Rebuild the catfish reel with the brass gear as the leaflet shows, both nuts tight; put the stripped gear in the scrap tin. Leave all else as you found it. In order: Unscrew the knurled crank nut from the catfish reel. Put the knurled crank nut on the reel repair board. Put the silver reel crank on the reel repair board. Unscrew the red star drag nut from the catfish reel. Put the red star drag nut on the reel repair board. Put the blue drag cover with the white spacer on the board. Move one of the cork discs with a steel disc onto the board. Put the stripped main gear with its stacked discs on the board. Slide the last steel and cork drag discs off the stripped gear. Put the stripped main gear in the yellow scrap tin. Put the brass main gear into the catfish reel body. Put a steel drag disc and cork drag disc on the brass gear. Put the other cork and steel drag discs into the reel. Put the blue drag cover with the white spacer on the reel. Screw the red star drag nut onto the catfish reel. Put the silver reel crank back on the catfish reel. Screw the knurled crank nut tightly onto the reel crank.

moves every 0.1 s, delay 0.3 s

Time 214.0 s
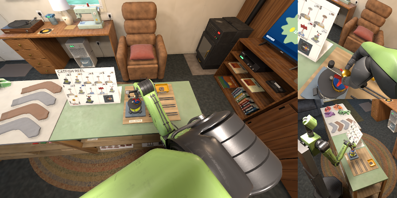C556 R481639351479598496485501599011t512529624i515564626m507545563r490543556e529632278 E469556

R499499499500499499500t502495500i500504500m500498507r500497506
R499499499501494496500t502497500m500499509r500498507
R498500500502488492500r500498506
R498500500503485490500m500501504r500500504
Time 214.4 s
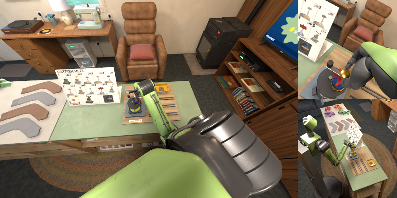C556 R481638351479598496485501599017t512525624i515569626m507544563r490543556e529632278 E469556

R498499500504484490500r500500503
R498500499504484491500m500500502
R498500499504485491500
R498500499505485491500t501501500
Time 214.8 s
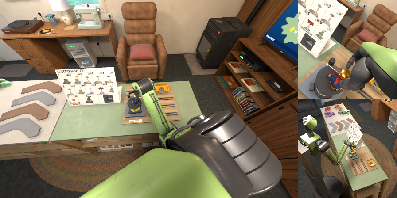C556 R481638351490599497470500596021t514522624i515572626m507543572r490540564e527632279 E469556

R498500499505484492500
R498500498506484492500
R498500498506485493500
R499500498507485493500
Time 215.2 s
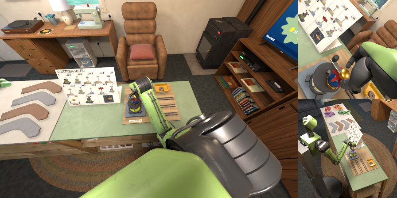C556 R481638351504600503449500586021t514522624i515572626m507543574r490540566e524631280 E469556

R499500498507486493500
R499501499504491496500
hold
R500500500500500500500
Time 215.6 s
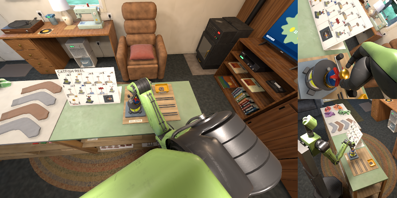C556 R480638351515598514430500571020t515522624i515572626m507543574r490540566e523632278 E469556

hold
Rt500504500i500495500
Rt500505500i500494500
R500501500i500494500
Rt500504500i500494500
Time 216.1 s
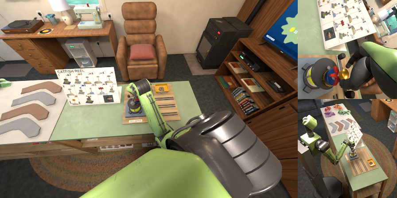C556 R480638351517597519424500566020t515522624i515572626m507543574r490540566e523632276 E469556

Rt500504500i500494500
Rt500504499i500493498
Rt501515495i502483494m500500498r500500498
Rt503526490i505473488m500500497r500500497
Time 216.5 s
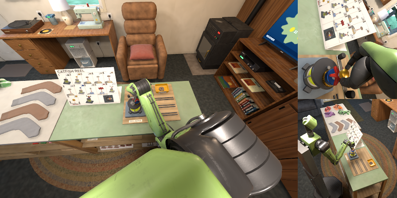C556 R480639351517597519425500566012t515527624i515565626m507543574r490540566e523632276 E469556

R501500499499501501500t503530488i506470486m500500497
R501500500497506503500t503530488m500500497r500500497
R501500501494512506500i506470487m500500497r500500497
R501500501493515507500m500500497
R502500502493516508500m500500497r500500497
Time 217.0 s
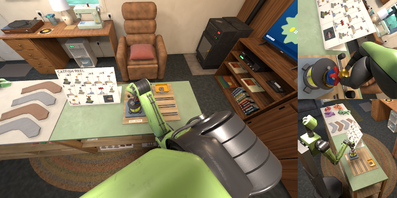C556 R480639351516597518426500567009t515529624i515563625m507544571r490540563e523632276 E469556

R502500502494516508500
R503500501495516508500t509529489m500500497r500501497
R503501501495516508500
R504501502495516509500m500500497
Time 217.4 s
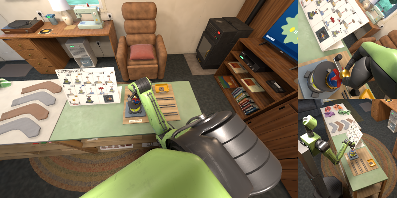C556 R480638351508600505443500582009t511530623i515563625m507544567r490541559e524631279 E469556

R504505501495516509500t505523491m500501498r500501499
R504505500496515509500
R505506500496515509500t507525490i505473487r499501499
R505506500497515509500
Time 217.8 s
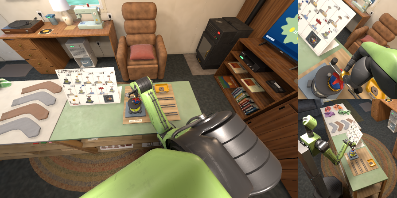C556 R480637351494600498464499593001t512535622i516559624m507544564r490541557e525631280 E469556

R505506500498509506500
R503506500
hold
hold
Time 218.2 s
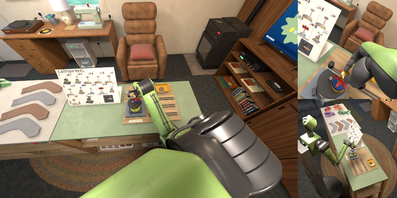C556 R480637351479598498484499599000t509536622i518559625m507545563r489543556e529632279 E469556

R502504500t508520492i503475488r500500501
R502502500t507507497i501489495m499499504r501499504
R502499500t506492502i499506500m499499509r500500507
R502498500499500499500t506486502i498512500m499501508r501498509
R501497500501494495500t504484503i497513501m500501504
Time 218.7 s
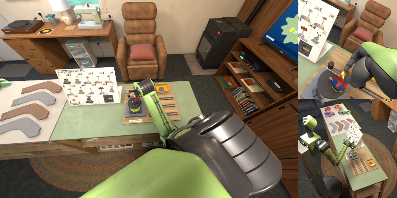C556 R481637351479598497485499599001t509536622i517559625m507545564r489543556e529632278 E469556

R498498500503488492500t501490501i498508501m500500502
R497499500503485490500t500497500
R498500499503485490500
R498500499504485491500i500499500m500500502
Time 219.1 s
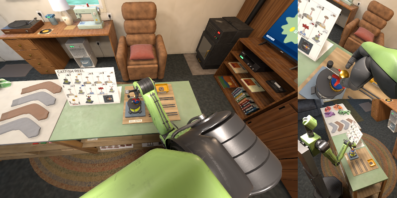C556 R481636351484599497479500598020t516523624i515571625m506545572r490540566e528632279 E469556

R498500499504484491500
R498499499505484491500m500500501
R498500499505484492500
R498500498506485492500
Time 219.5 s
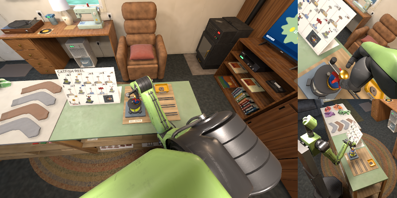C556 R481636351499600500457500590021t515522624i515572626m506544574r490540566e525631280 E469556

R499500498506485492500
R499501498507485493500
R498501498507486494500
R499504499504491496500
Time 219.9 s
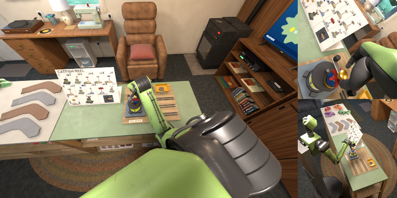C556 R481636351511599509436500577021t515522624i515571626m506544574r491540566e523631280 E469556

R500507500
R500506500500500500500
hold
hold
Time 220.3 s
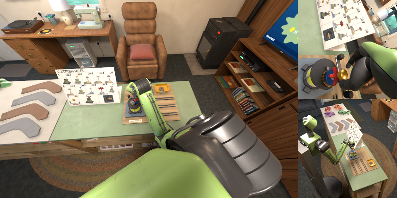C556 R480637351517597519425500566021t515522624i515571626m506544574r491540566e522632277 E469556

hold
R500501499t500504501i500494500
R500502500
Rt500505500i500494500
Rt499506500i500493500
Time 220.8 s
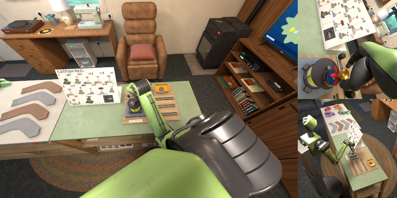C556 R480639351517597519425500566021t515522624i515571626m506544574r490540566e523632276 E469556

Rt500506500i500498500
Rt500501499i500497499
Rt501512496i502486495m500500499r500500499
R500500500500501500500t502523492i504475491m500500497r500500497
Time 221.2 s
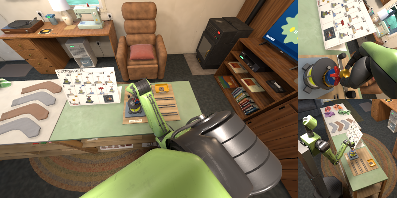C556 R480639351517597519425500566012t515527625i515565626m506544574r490540566e523632276 E469556

R500500500497506503500t503531488i506468486
R501499501494512506500m500500497r500500497
R502500501493515507500m500500497r500500497
R502500501493516508500m500500497
R503500501494516508500t506530488m500500497r500500497
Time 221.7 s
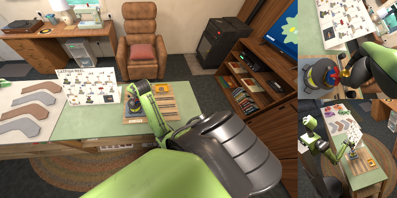C556 R480639351516597517427500569010t515529624i515563625m506544572r491540564e523632276 E469556

R503500502494516508500
R504499501495516508500t509530488m500500497r500500497
R504500501495516508500
R505501501496516509500t509530488i505471487m500500497r499501498
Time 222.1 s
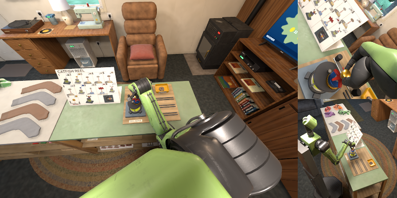C556 R480639351506600504445500583009t511529624i515563625m506544569r491540560e524632278 E469556

R505501501496516509500
R505501500497516510500t511530488m500501497
R505501500497515509500r500501499
R505501500498509505500
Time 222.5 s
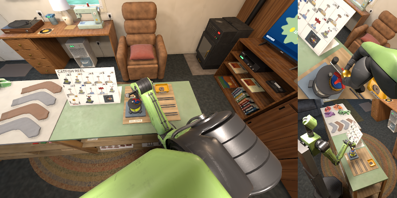C556 R480639351492600498466500594009t511529624i516562625m506544565r490541557e527632279 E469556

Rt501524490r500501499
Rt494510495r500501499
Rt495507497i505474487
R505500495i504474488
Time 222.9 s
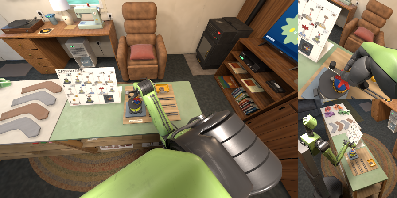C556 R481639351479598497484500599000t524546619i517558625m506545563r490542556e530632277 E469556

R504500497t494499501i503483493m500500502r500499502
R503500498t493483506i500501499m500499507r500499505
R501499499500499500500t492473507i498514501r500498509
R499497499t491470507i498515501m500499509r500498508
